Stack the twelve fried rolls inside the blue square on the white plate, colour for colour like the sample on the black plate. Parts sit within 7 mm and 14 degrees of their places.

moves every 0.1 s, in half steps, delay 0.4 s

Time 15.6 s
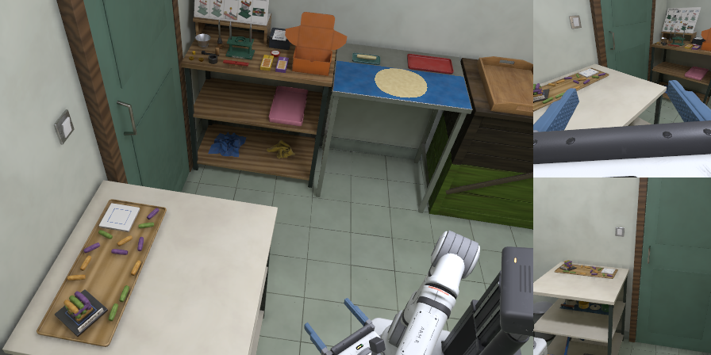C545 R546749387447507585585496553110e625725414

hold
R502508513499502499500
R504522531498504496500
R507540552494506492500
R507554569488508489500
R512564582480514490500
R514568586474518490500
R514568583471520493500
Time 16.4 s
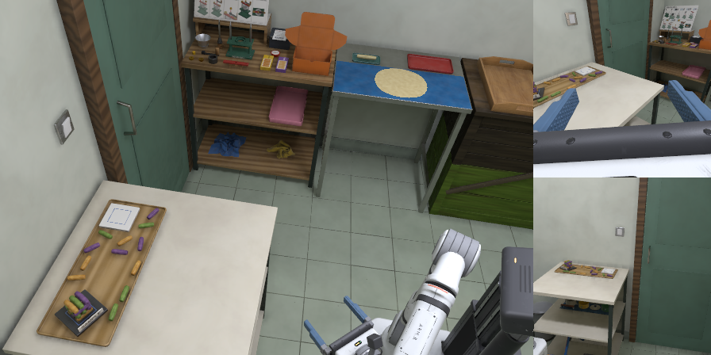C545 R546754393450510586586494551110e626726417

R512564579471524496500
R515560573470526497500
R514558567472528498500
R516554566476530500500
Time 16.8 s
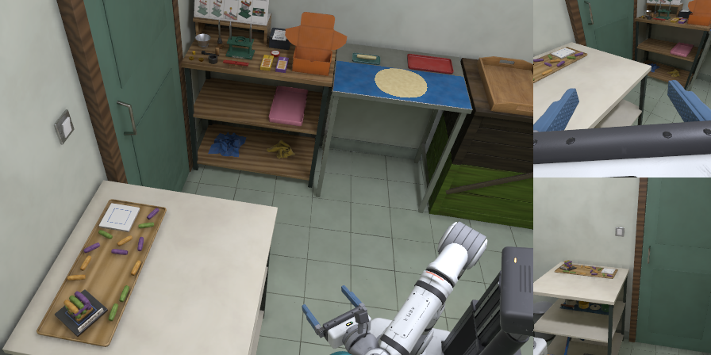C545 R548768410461527588591496541110e633726422

R513552563479532500500
R513548560482532499500
R511544556486532498500
R509538546489526498500
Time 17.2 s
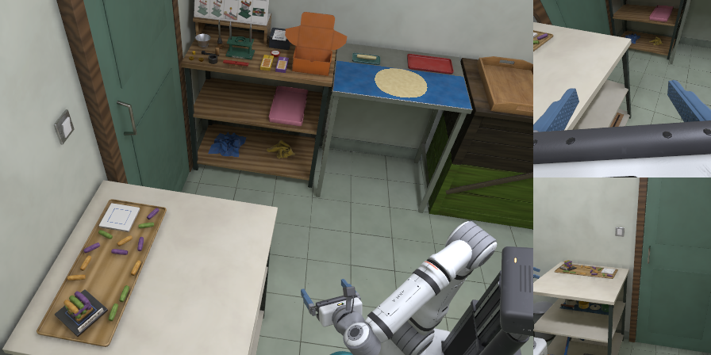C545 R552781427482546587598501520110e638727422

R506530535491520498500
R507516522496512499500
R502506510499506499500
hold
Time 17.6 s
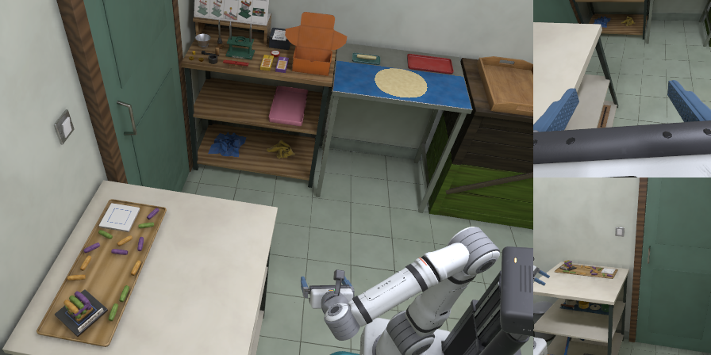C545 R553790437499554584600501501110e636726417

hold
hold
R500496500
R500486500e500486500
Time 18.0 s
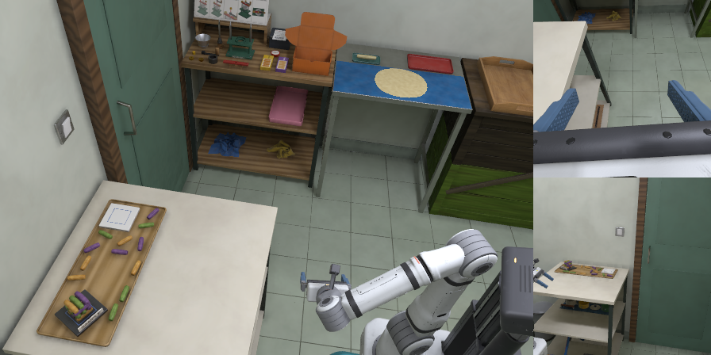C545 R554792440504556583600500495110e635726415

R500472500e499472499
R500460500e500460500
R500452500e501458501
R500446500e503456500
R500448500e501456501
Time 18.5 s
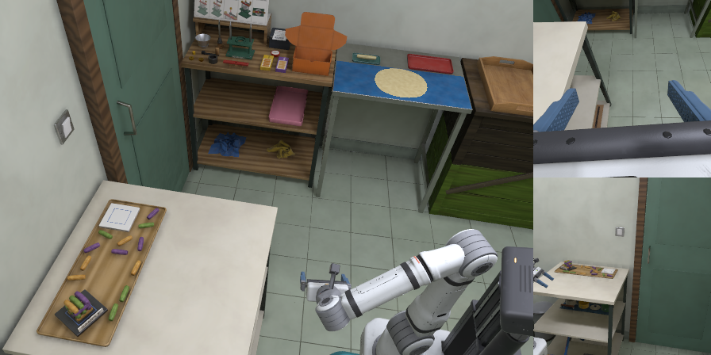C545 R554789440504556583600500495110e635723416

R500454500e500456500
R500458500e500456500
R500458500e499456499
R500458500e499456499
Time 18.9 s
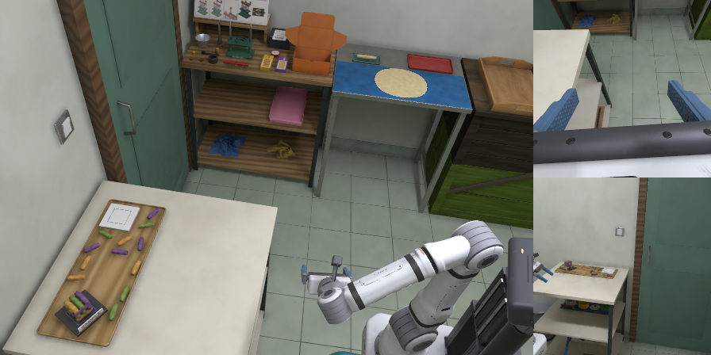C545 R554779440504556583600500495110e636714416

R500456500e500456500
R500458500e500456500
R500456500e500456500
R500456500e500456500
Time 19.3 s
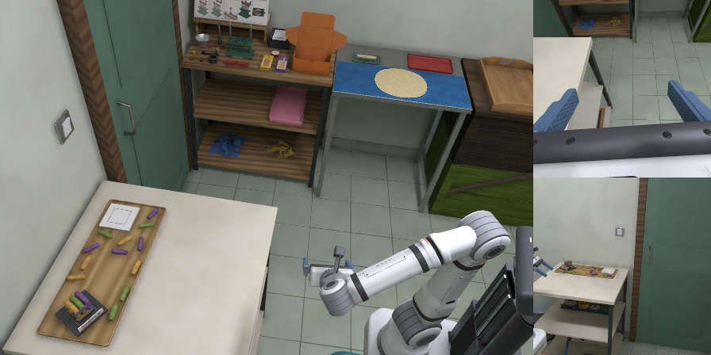C545 R554770440504556583600500495110e635705416

R500456500e500456500
R500464500e497456500
R500474500e494460497
hold
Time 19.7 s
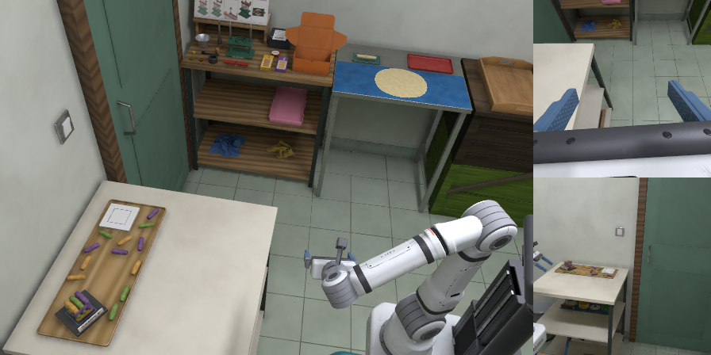C545 R554760440504556583600500495110e635696416

hold
hold
hold
hold
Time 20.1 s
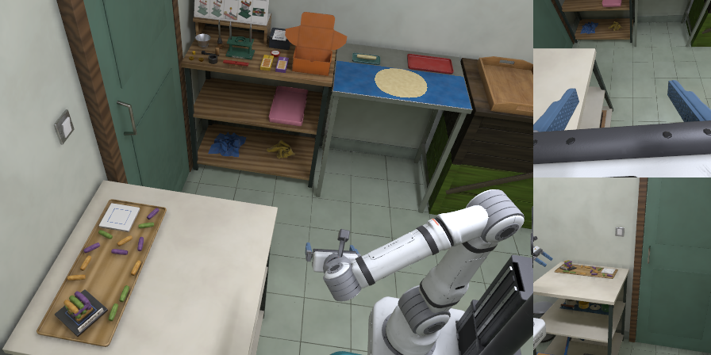C545 R554754440504556583600500495110e635688415

hold
B500500496
B500500490
B500500479
B501500467
R501500501 B501500455
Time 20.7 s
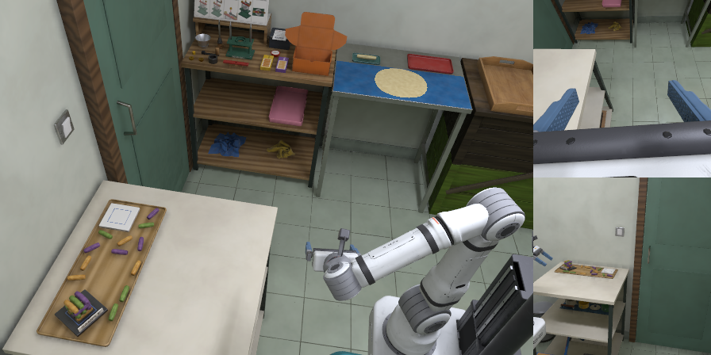C545 R554754440504556583600500495110e635689415

R500500503 B500500445
B500500433
B501500423
B502500413
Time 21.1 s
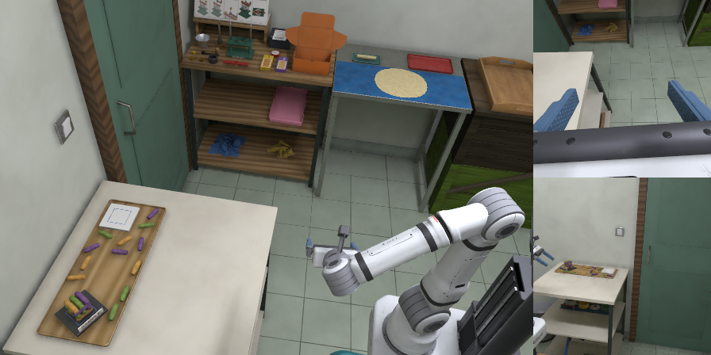C545 R555754444508556582599500490110e635689416

B501501405
R503498497 B501501397
B502499391
R499502507500502500500 B501501386
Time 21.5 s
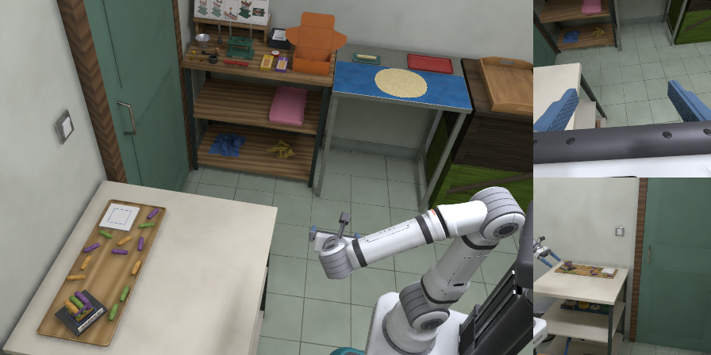C545 R560754456520556580597500476110e635689416

B500502381
B502499382
B502500379
R499500501 B498504381
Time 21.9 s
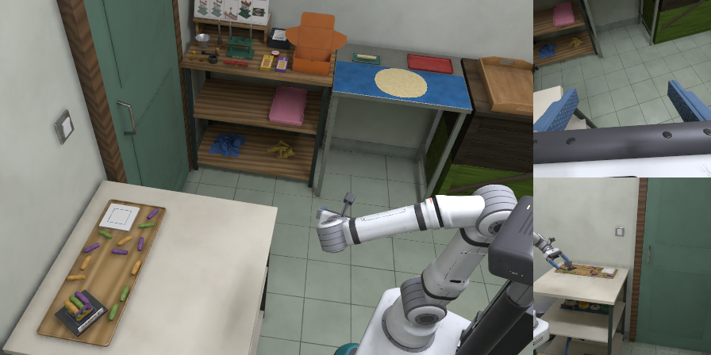C545 R574754473540556573588500452110e636689417

B501498389
B504495393
B502500395
B503499397
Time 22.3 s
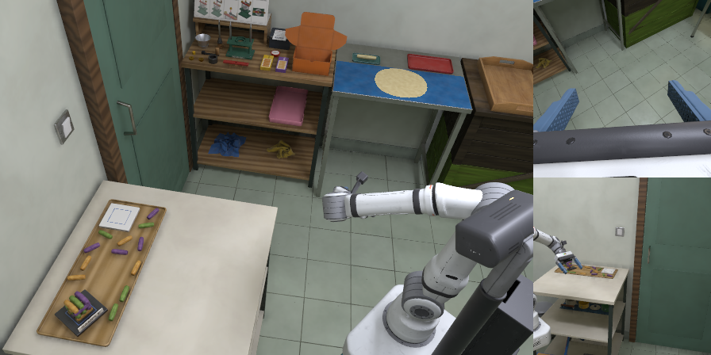C545 R592754486557555560572501431110e637689416

B504495404
B501500409
B501499414
B503494425
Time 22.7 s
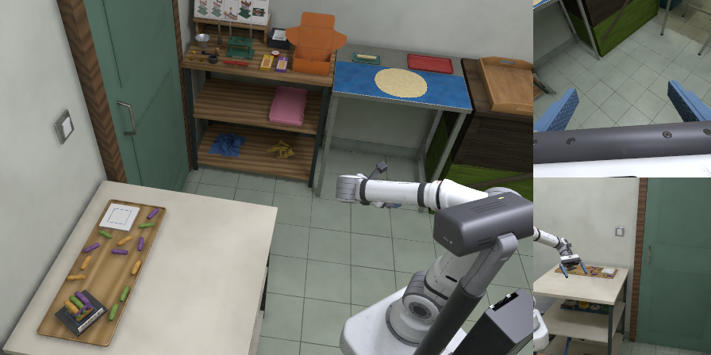C545 R612754498570556545554500416110e639689418

R508506515 B500498432
B500498437
B501495448
B500496456
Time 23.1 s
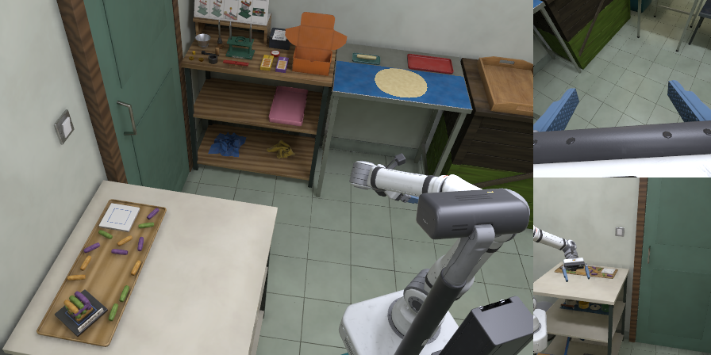C545 R626755502576556532539500408110e639689417

B499497464
R494498495500498500500 B499496476
R503500506 B500496484
R497498500 B505496489
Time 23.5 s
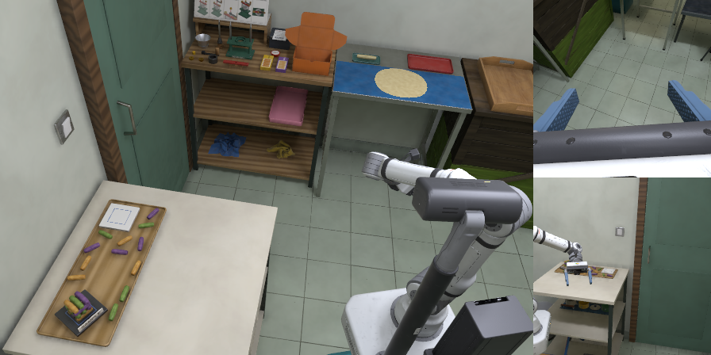C545 R636755502580556523528500404110e639689417

B512496493
B519497498
B526497502
R499500499 B532498504
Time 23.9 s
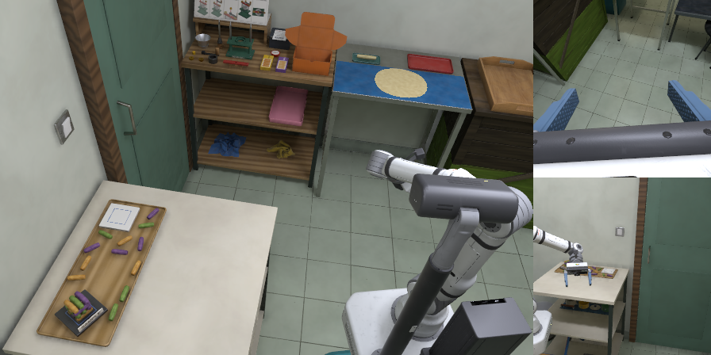C545 R639754503580556520524500403110e640689418

B538498507
B544499507
B549499506
B552500505
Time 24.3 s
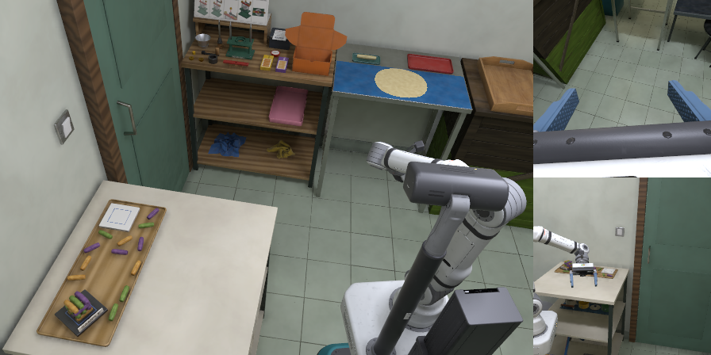C545 R640754515581556518522500402110e639689428

B555500503
B557500501
B558500500
B557500500
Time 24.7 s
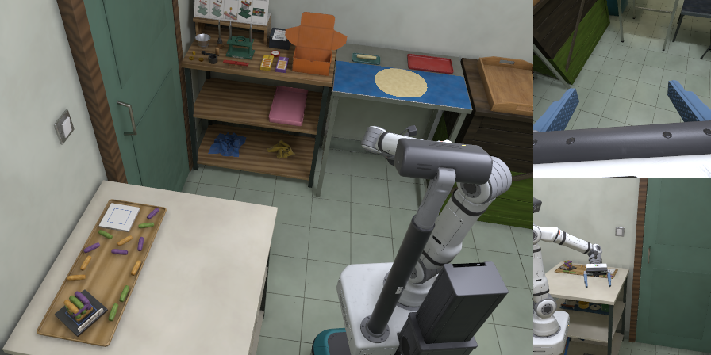C545 R639754533581556518522500402110e638689448

B556500499
B555500498
B552500498
B547500499
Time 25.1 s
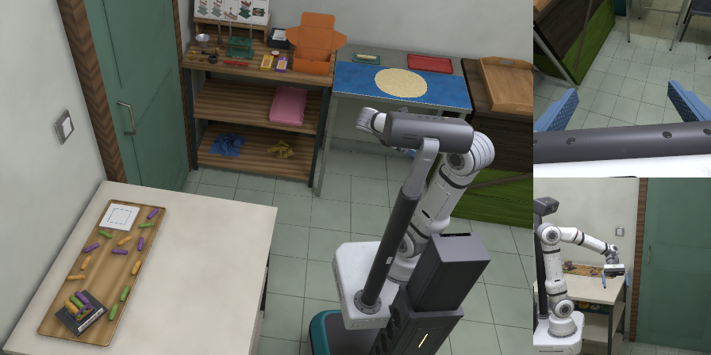C545 R638754557581556518521500402110e636689472

B542500499
B537500499
B531500500
B524500500
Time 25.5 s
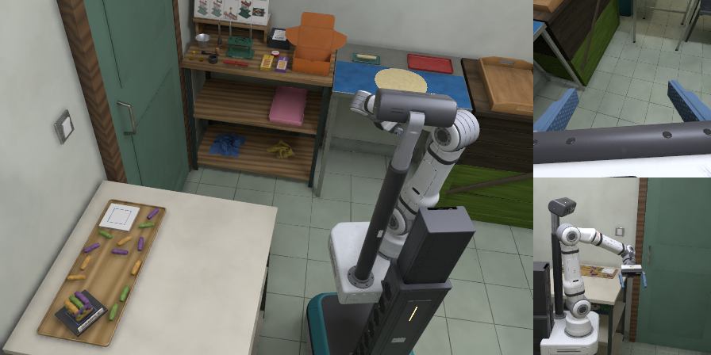C545 R637754581581556517520500402110e634689494

B517500501
B510500501
hold
hold
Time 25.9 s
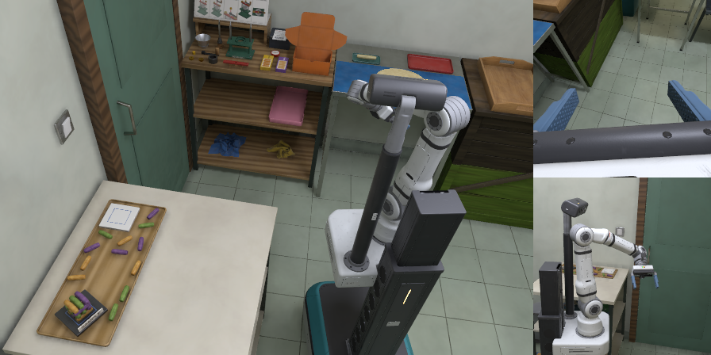C545 R637754591581556516520500402110e633689507

hold
hold
B500500500
B502500502
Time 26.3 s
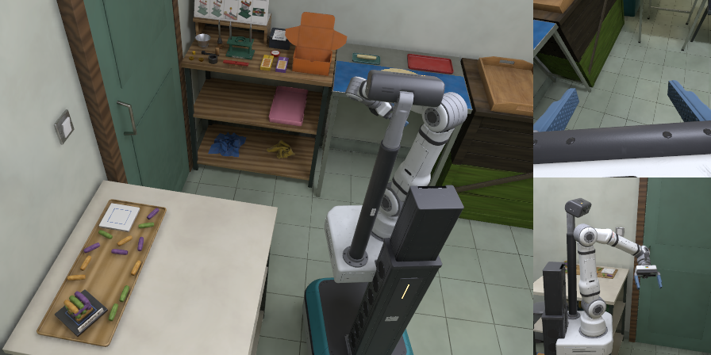C545 R636754594581556516520500402110e633689509

B505500505
B509500509
B513500516
B517500523
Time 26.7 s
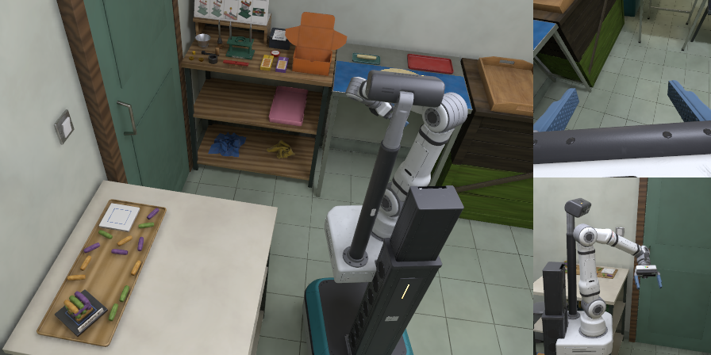C545 R636754594581556516520500402110e633689510

B522501530
B526501536
R499500501 B530501542
B534502548
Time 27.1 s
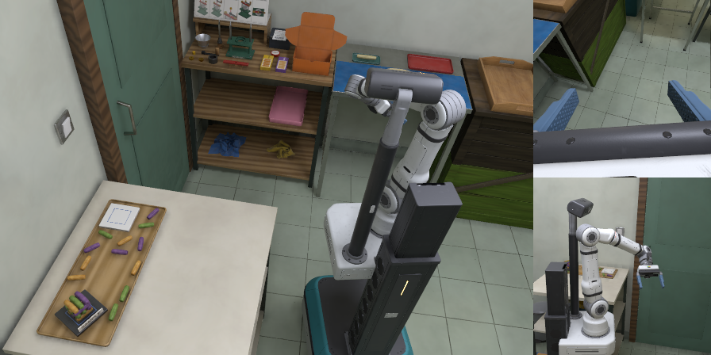C545 R635754599581556517521500402110e633689515

B538503555
B541503558
B544504562
B547505565
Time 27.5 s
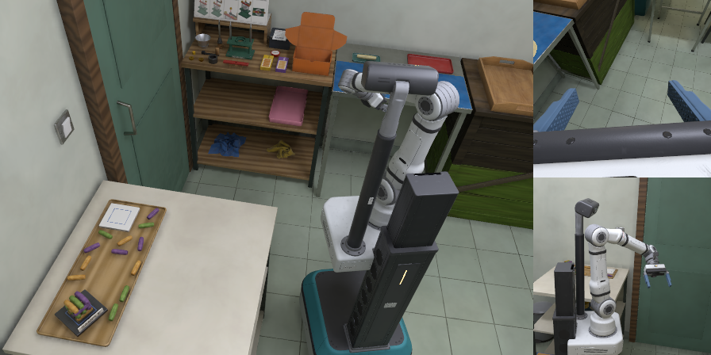C545 R627754613579556523528500404110e631689527

B549505566
R499500499 B551506568
B554507570
B557508569
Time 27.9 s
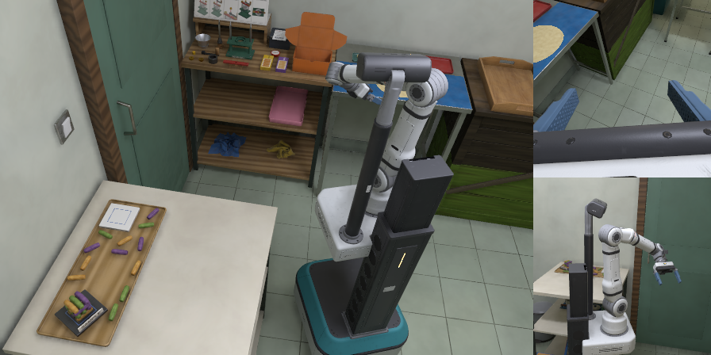C545 R612754631576556532539500408110e627689545

B559508569
B561508570
B561508568
B561508568
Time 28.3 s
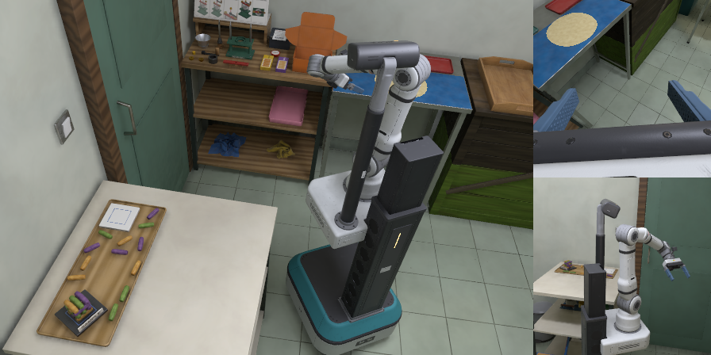C545 R594754647571556542551500414110e619689567

B562510566
B563510562
B562508558
R508498500 B563510558
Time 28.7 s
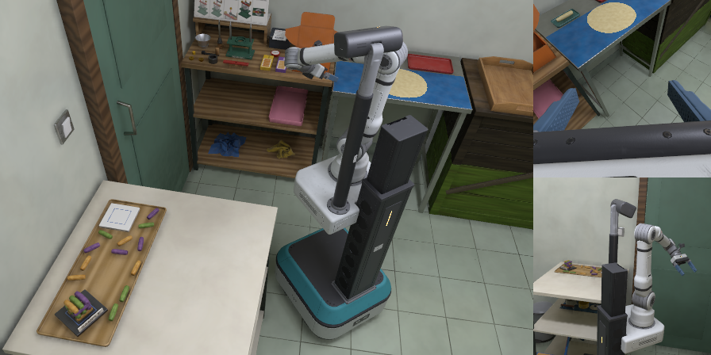C545 R568754665563556554565500424110e606689590

B564511555
B561508551
B561509549
B559510547
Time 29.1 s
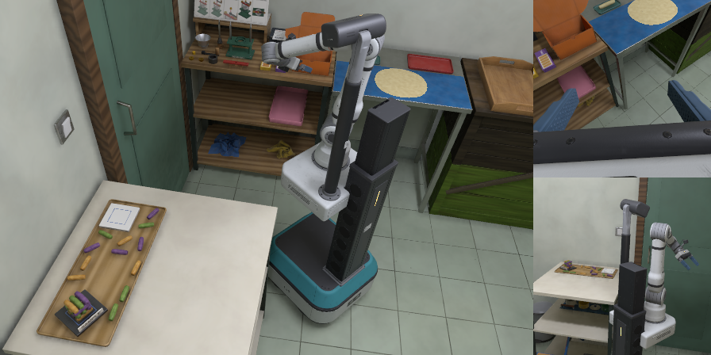C545 R538754678552556564578500437110e588689611

B556509547
B555509546
B554511545
B549509543
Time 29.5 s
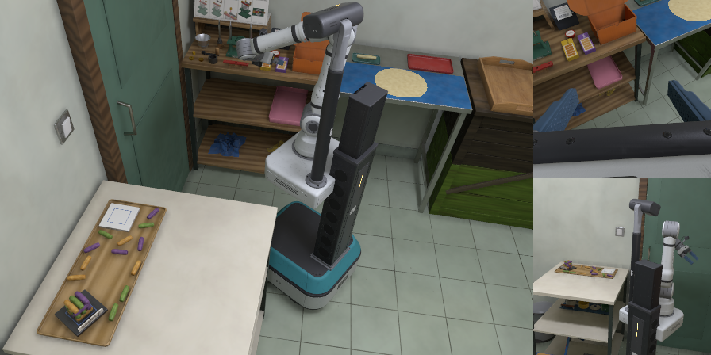C545 R504754687541556572587500451110e569689628

B546510541
B544512537
B540511534
B536510531
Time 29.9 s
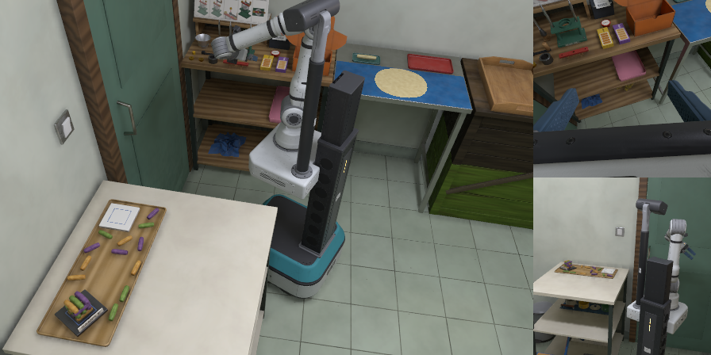C545 R481754691532556577593500462110e550689642

B533511526
B529511521
B524511517
R506498503 B520511514
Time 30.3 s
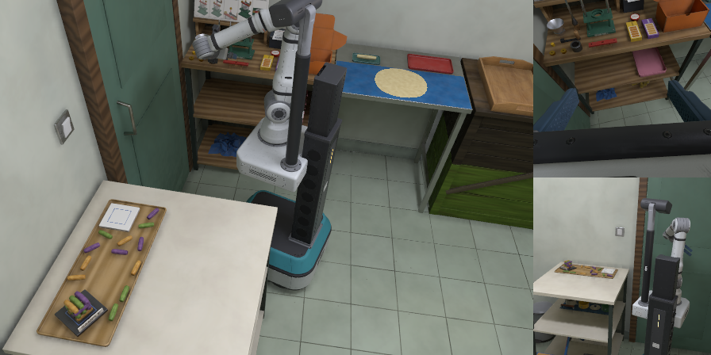C545 R458754691521556580597500474110e533689650

B515512509
R500500500 B511512504
B507512501
B504512499
